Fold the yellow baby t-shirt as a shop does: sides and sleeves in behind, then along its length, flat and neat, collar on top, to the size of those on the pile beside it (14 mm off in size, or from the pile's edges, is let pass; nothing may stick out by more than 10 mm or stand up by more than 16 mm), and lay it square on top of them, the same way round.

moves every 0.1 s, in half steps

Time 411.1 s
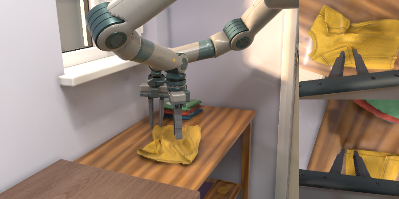C516 R501622585495600503598505479029e586532587 L520617535501600502493498600028e475512473

R502514500 L508540504498478502500
R504510500 L508534504498482502500
R502508500 L508528504500486502500
R504504500 L506518502
L504508502500496500500
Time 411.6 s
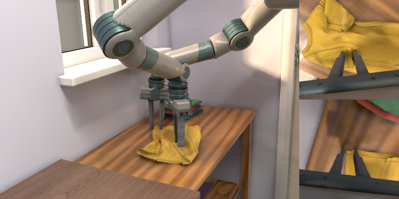C516 R501625585495600503598505479029e586532586 L521624536500600500480500598028e478517475

hold
hold
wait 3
L500498500
hold
hold
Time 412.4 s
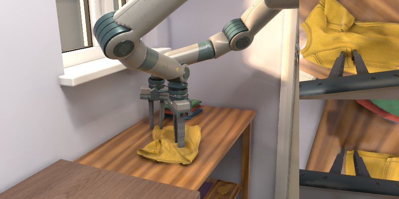C516 R501625585495600503598505479029e586532586 L521624536500600500480500598028e478518475

R504502500500500498500 L500500498
R504502500498500496496 L502500496500500500497
R506502498
R508500498496500496497 L504500494500500500496
R510500498496500496500 L504500494
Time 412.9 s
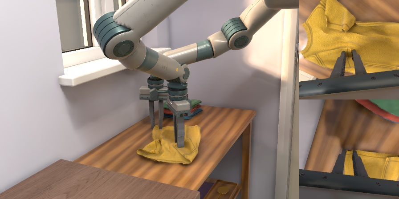C516 R501625585498600502598503479022e584531585 L521625536500600500480500598022e478517474

R510500498496500494496 L504498494500500502496
R510500500 L504498494
R508500500500500498497 L502498494500500500497
R508500500 L502500494500500500500
R508500500500500500497 L504498496500500500497
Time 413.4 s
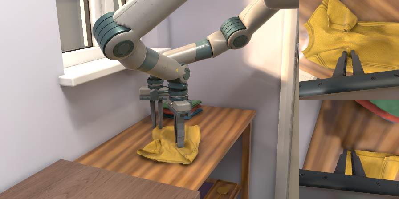C516 R502625584500600500598500479015e583530584 L521625535500600500480500598015e478517473

R510500500 L504498496
R510500500500502500497 L504498496500500500497
R510500500 L504500494
R510500498
hold
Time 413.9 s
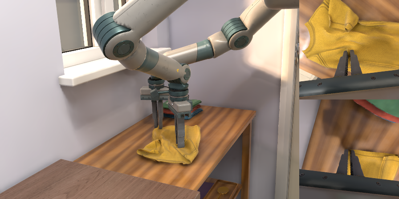C516 R503625584500600500598500478008e584531585 L521625534500600500480500598008e478518472

L502498498
hold
R504500500500500500497 L502498498500500500497
hold
R504500500500500500505
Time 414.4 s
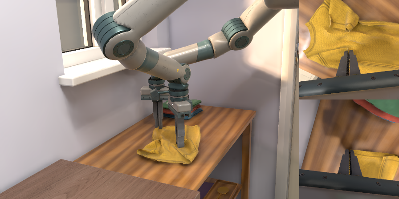C516 R503625584500600500598500478003e585532585 L521625533500600500480500598004e478517472

L502500500500500500504
R504500500500500500495 L502500500500500500495
hold
hold
L502498500
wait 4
L504490498
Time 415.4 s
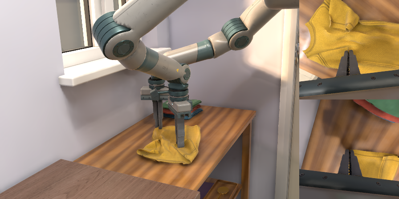C516 R503625584500600500598500478003e585532585 L521625533500600500480500598003e478517472

L504482496500498502500
L506472492500496500500
L504466490500494500500
L504462488500492500500
L504458486498492500500
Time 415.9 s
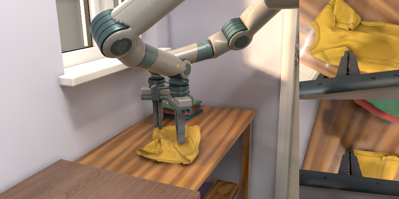C516 R503625584500600500598500478003e585532585 L522620532500600500478500597003e477516470

L504458486498490498500
L502460486498488498500
L498464484498486496500
L498470484498484496500
L493480482496480496500
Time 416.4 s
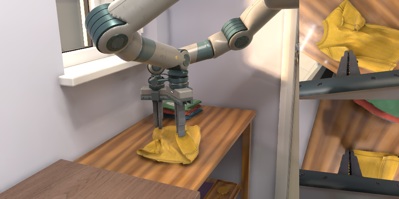C516 R503625584500600500598500478003e585532585 L522612529502600499469502595003e475512466

L491488482496478496500
L485494480494476494500
L481496477492474492500
L477496479490470490500
L477496481490470488500e490478484
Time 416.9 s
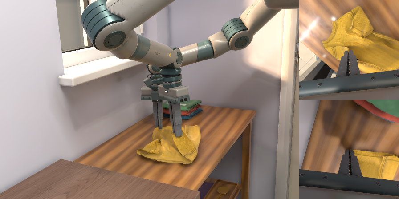C516 R503625584500600500598500478003e585532585 L518610525508600495453508588003e474510461

L476498485490472488500
L478498489490476488500
L482502495488478490500
L482506497488480490500
L484514500486484492500
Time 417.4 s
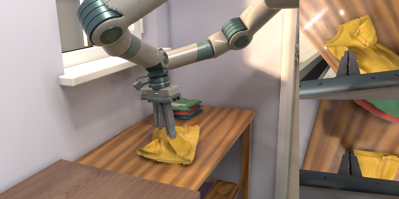C516 R503625584500600500598500478003e585531585 L513611523517598490439519577003e472507460

L484520502486486492500
L486524502486488494500
L486524504488488494500
L488524504488490494500
L490522504490492494500
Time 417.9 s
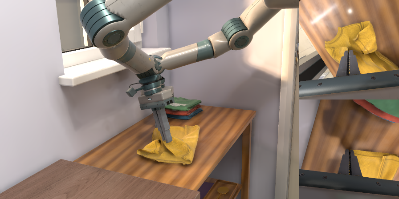C516 R503625584500600500598500478003e585531585 L510615523524596483434528570003e473509464

L492520504492494496500
L494516504492494498500
L496510504
hold
hold
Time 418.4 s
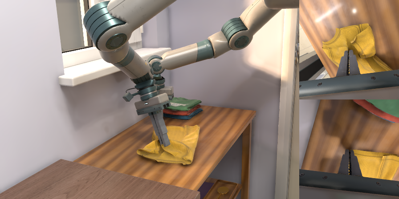C516 R503625584500600500598500478003e585531585 L508619524527594479433534565003e474511467

L502498500500500500500
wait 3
L504500500498500498500
L506502500
L508504502496502496500
L508506502494504496500
L510508504492504494500
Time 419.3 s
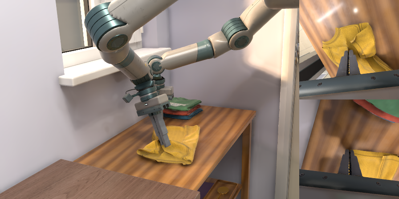C516 R503625584500600500598500478003e585531585 L509620524529593477434537566003e475512469

L512508506492504494500
L512508506492502494500
L510508504494502494500
L510506502494502494500
L508506502496502496500
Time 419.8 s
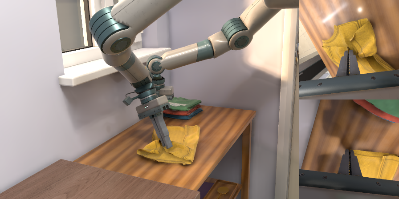C516 R503625584500600500598500478003e585531585 L510622525533590472437543565003e476514474

hold
hold
hold
hold
L504496498498500500500
L506494496498500500510
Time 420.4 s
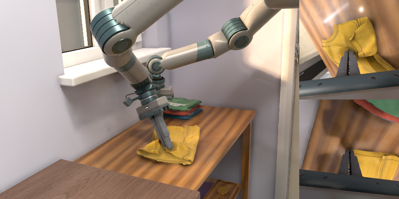C516 R503625584500600500598500478003e585531585 L511623525533590470438544565006e477515475

L508494494500500500507
L508494492500500500504
hold
hold
L500496504
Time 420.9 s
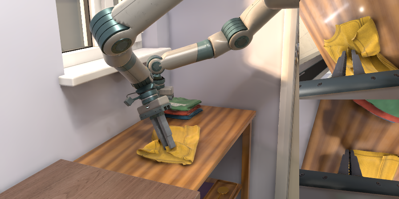C516 R503625584500600500598500478003e585531585 L512622524534589470438545565017e477515474

L496496510
L492496514502500502500
L490496514502502504500
L488496512504502506500
L488494510504502506500
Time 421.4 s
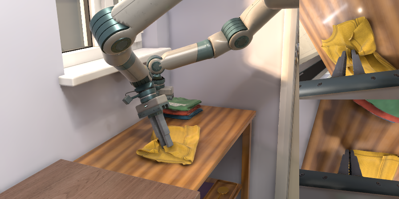C516 R503625584500600500598500478003e585531585 L510621527531590471438543566017e476514476

L490488508506502506500
L490484508506504506500
L490478508510508508500
L490474506512510508500
L490472504514512510500
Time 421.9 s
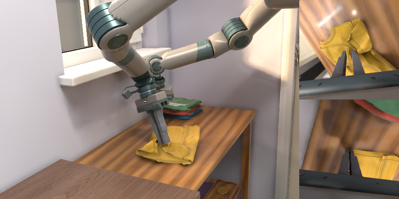C516 R503625584500600500598500478003e585531585 L507618528526594476439535571017e475512474

L492472502514514508500
L494474498514518508500
L492474496514520508503
L492474494514524506500
L490474492514528506500
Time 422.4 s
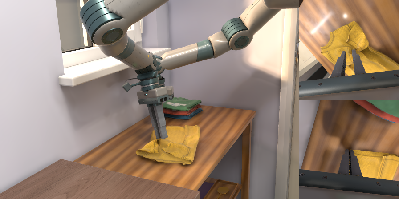C516 R503625584500600500598500478003e585531585 L505613528518597482446525581020e472507468

L490474488516534506500
L490472486516536506503
L491472482518540509500
L493472482516540508500
L496480486512530506500
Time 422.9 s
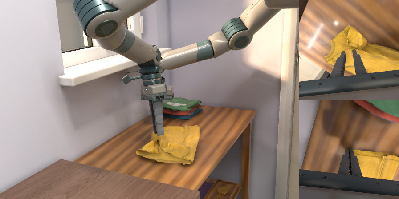C516 R503625584500600500598500478003e585531585 L503608525509599490468512594023e470502461

L498488494
hold
hold
hold
hold
L496502496502506502500
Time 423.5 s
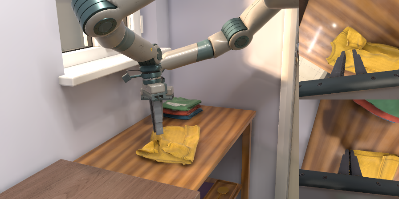C516 R503625584500600500598500478003e585531585 L502607524507599492475510596023e470501459

L490508492506512504500
L484516488508520506500
L482520483510522506500
L480526483510524506500e501496482
L480528485510522508500e500498484
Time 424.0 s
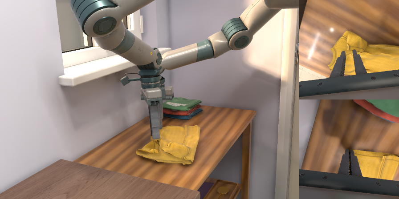C516 R503625584500600500598500478003e585531585 L499610522503600497487504599023e470501455

L486532490508518506500
L490532492506514504500
L496534496502508502500
L498534498
L500532500500502500500
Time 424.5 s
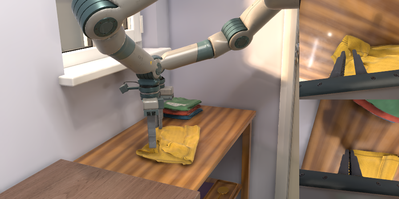C516 R503625584500600500598500478003e585532585 L496617520500600500496500600023e471502455

L502530500
L502526498
L504520500
L502512500
hold
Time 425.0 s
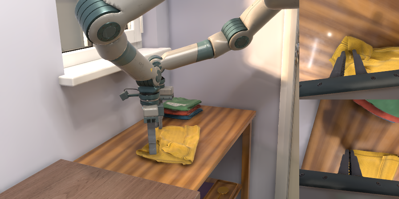C516 R503625584500600500598500478003e585532585 L496623520501600500497500600023e472505456

hold
hold
hold
L502498500500500502496
hold
hold
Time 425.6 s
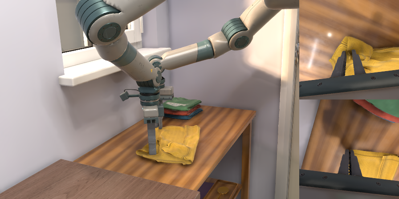C516 R503625584500600500598500478003e585532585 L496623520500600500497500600019e472506456

hold
hold
L502498500500500500497
hold
L502498500500500500497
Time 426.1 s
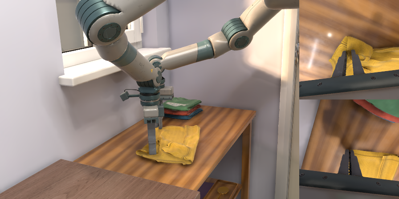C516 R503625584500600500598500478003e585532585 L496623520500600500497500600016e472506456

hold
L502496500500500500496
hold
hold
hold
L502498498500500500497
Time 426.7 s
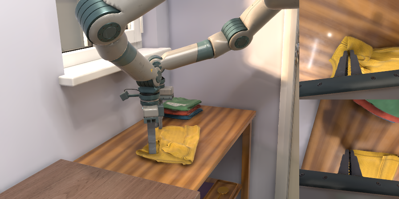C516 R503625584500600500598500478003e585532585 L496623520500600500497500600008e472505456

hold
L502498500500500500505
hold
L502498500500500500495
hold
hold
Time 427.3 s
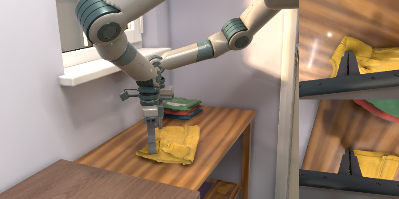C516 R503625584500600500598500478003e585532585 L496623520500600500497500600002e472505456

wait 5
R504498500 L502492500
R504496500500500502500 L502484500
L500474500500502502500
R504494500 L500468502
R502492500500500502500 L498464504502502502500
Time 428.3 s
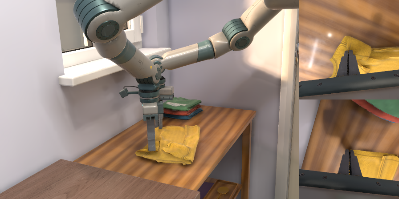C516 R504625584500600500598500478003e586532586 L496621520500600500497500600002e471504455

R502492500502500502500 L496464504502502502500
R502492500502500504500 L492464504502504502500
R502492500502500504500 L490466506502504504500
R502492500502500504500 L486470508502506504500
R500494500502500504500 L484474510502506506500
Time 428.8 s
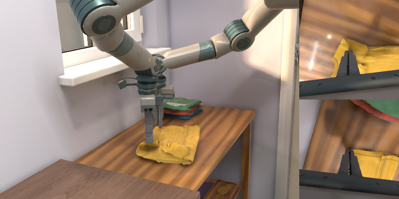C516 R503624584498600501598502478003e587533587 L494613521498600502500498600002e470500453

R500494500502500504500 L478478511504508508500
R498496500504500506500 L470482515504508510500
R498496502504500506500 L463484519506510512500
R498496502504500506500 L461488521506510512500
R498498502502500506500e502496506 L463492521506510512500
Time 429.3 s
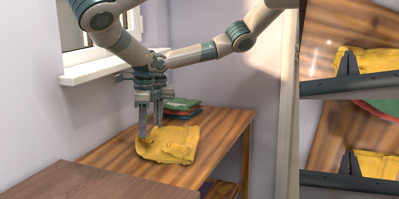C516 R503623585494600504597506478003e589534587 L487610524491600505506496600002e469498453

R498498502502500506500 L465496519506510512500
R496498502502500506500 L467500519506510512500
R496496502502500506500 L469506519506508512500
R494498502 L471510519504508510500
R496498502504500504500 L476514517504506510500
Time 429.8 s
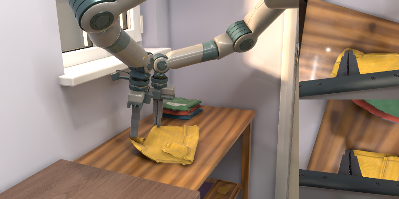C516 R501623585491599505597510479003e590535589 L480610528485598509512493599002e469498454

R496498502504500504500 L478516517504506508500
R496498502 L482518513504504508500e500506516
R496498502502500504500 L484516512504504506500e500506516
L488512510502504506500e500504514
L492506508
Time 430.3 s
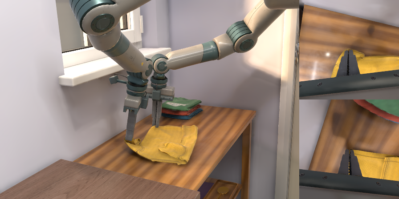C516 R500623585489599507597513479003e590535588 L475614531480597512517492598002e469500457

L498502504
R502498500
hold
hold
R504494500500500502500 L506492498
R506492500 L508486496500498498500
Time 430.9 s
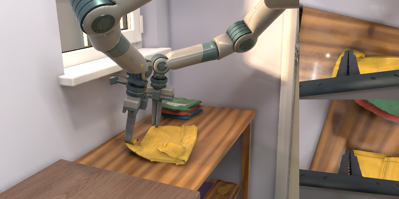C516 R500623585488599507597513479003e590535588 L475615532479597512517492598002e469500458

R510490498500500504500 L512478494
R510488496 L516474494500496498500
R512486496500500506500 L520472493500496498500
R512486498500498506500 L524470493500496496500
R514486498502500508500 L526470491500496496500
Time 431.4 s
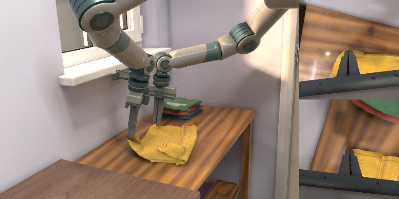C516 R501621585486599507596515479003e594537591 L477611531480597511515492599002e469498455

R512486498502500508500 L532468491500494496500
R514486498502500508500 L536470489500492498500
R516486496500500508500 L540472487500492498500
R518486497500500510500 L544474485500492496500
R518486497502500512500 L548476485502490494500
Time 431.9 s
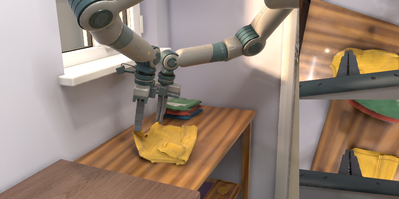C516 R504619585480598507595521479003e601540593 L485604528482598511510491599002e469497453

R518486497502500514500 L554478484504488494500
R520488495504500514500 L560480484506488492500
R520490495504502514500 L562486484508488492500
R522492497504502514500 L562492484510486492500
R522494495502502516500 L564502484512486494500
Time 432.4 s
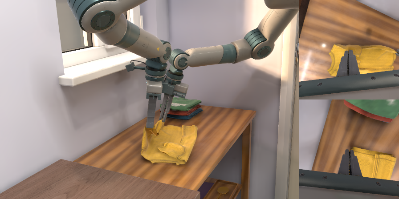C516 R507617584471595510593531479003e610544596 L496601525486598513500487599002e470498448

R524496497502500516500 L564510486514486494500
R522496495501500518500 L566520488514486492500
R522498497501502518500e548516509 L562526488516486492500
R518498497501502518500 L558530490516488492500
R516502498502502516500 L552532491514490492500
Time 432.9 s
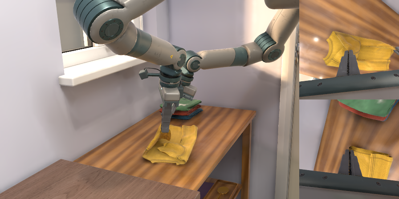C516 R511616583461591511589541479003e621548597 L507605522489597521491478597002e474504443

R510504496502502516500 L548534493514490492500
R510508498504502514500 L544536495512490492500e533540473
R508508496504502512500 L536532497512492494500e551554451
R506508498502500510500 L528526499510494496500e570566434
R506508498502500508500 L520522497508496498500e586572422
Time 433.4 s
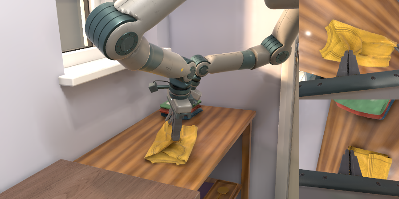C516 R513618582452587513584549478003e627551596 L516612521492596529483470594002e482514435

R504508500502500508500 L516520498508496498500e594570425
R504508500502502508500 L512522498506496500500e600570431
R502510502502502508500 L512522498506496500500e598564441
R502510500502502508500 L510520498506496500500e591556451
R500508502 L508518498e581546460
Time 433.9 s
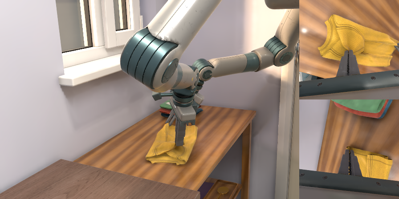C516 R513620582448584514581554478003e630552595 L519617521493594532480467592002e502527422

R500508500500500506500 L506516498504496500500e571536470
R498506502500500506500 L504512498e559530480
R498506500 L504510500e548524485
R498504500 L504508500502498502500e538520489
R498504500502500502500 L504506500e530516491
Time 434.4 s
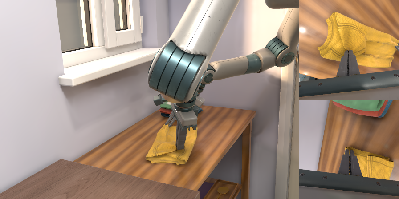C516 R513622583445582514579557478003e631552594 L520620521493594534478465591002e514533417

L502504500e520510493
hold
L502500500
hold
hold
Re502504492
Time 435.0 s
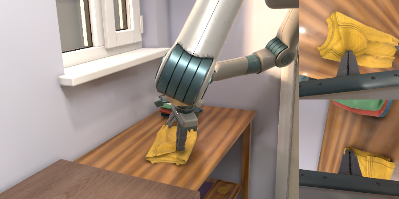C516 R512622583445582515579557479003e631553593 L520621521492593535478464591002e516535416

Re509516470
Re516526444
Re518532424
R502496500500502502500e516530414
R502498500e513528408
